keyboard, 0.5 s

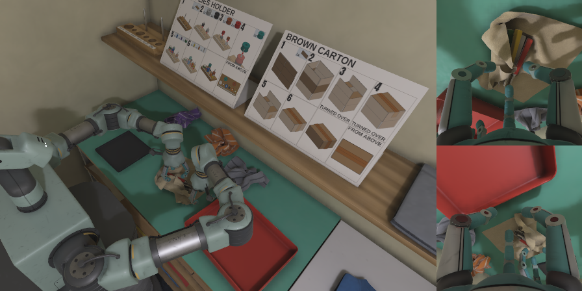R -4 938 634, 0 100 0, -97 0 25, 50, tips 0 -33 147, 29 16 147, -28 16 147. L -129 966 763, -1 100 0, -34 0 94, 54, tips 0 35 146, 30 -17 146, -30 -17 147. Base. Camera 1043, 4 71 70, 100 -6 0

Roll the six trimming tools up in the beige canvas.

R> x1 L> f21 w1 x16 thumb 0 -7 -1 index -7 4 -2 middle 9 5 -2
